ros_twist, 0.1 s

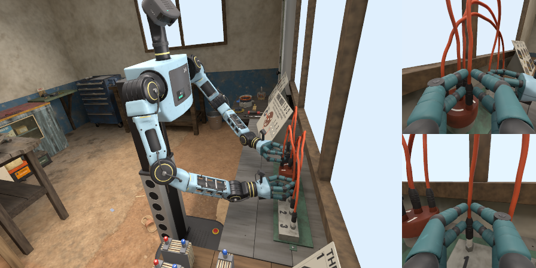R 561 -128 124, 95 30 2, 30 -95 0, 3, tips 18 -9 132, 19 10 132, -19 13 131, -19 -12 130. L 530 9 173, 74 -68 1, -68 -74 0, 3, tips 18 10 132, 19 -9 132, -19 -12 131, -19 13 131. Base. Camera 482 -824 708, -32 84 -44, 95 30 -11

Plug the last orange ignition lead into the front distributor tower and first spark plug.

right_twist: {linear: {x: 0.000, y: 0.000, z: 0.000}, angular: {x: 0.00, y: 0.00, z: 0.00}}
right_gripper: {position: 0.000}
right_thumb: {thumb_x: 0.000, thumb_y: -0.030, thumb_z: 0.015}
right_index: {index_x: 0.000, index_y: 0.028, index_z: 0.019}
right_middle: {middle_x: 0.000, middle_y: 0.028, middle_z: 0.015}
right_ring: {ring_x: 0.000, ring_y: -0.025, ring_z: 0.019}
left_twist: {linear: {x: 0.000, y: 0.000, z: 0.000}, angular: {x: 0.00, y: 0.00, z: 0.00}}
left_gripper: {position: 0.000}
left_thumb: {thumb_x: 0.000, thumb_y: 0.025, thumb_z: 0.010}
left_index: {index_x: 0.000, index_y: -0.028, index_z: 0.024}
left_middle: {middle_x: 0.000, middle_y: -0.026, middle_z: 0.023}
left_ring: {ring_x: 0.000, ring_y: 0.029, ring_z: 0.020}
cmd_vel: {linear: {x: 0.000, y: 0.000}, angular: {z: 0.00}}
